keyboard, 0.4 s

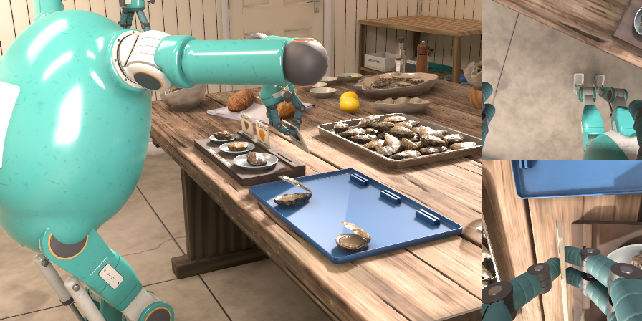R 119 402 1471, 36 91 19, -85 41 -34, 0, tips 0 -7 144, 12 7 146, -12 8 146. L -327 202 1828, 0 100 0, 67 0 -74, 126, tips 0 75 145, 12 -74 147, -12 -74 147. Base. Camera 531, -1 31 95, 100 4 0

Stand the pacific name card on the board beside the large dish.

R> a35 f20 w35 i1 l2
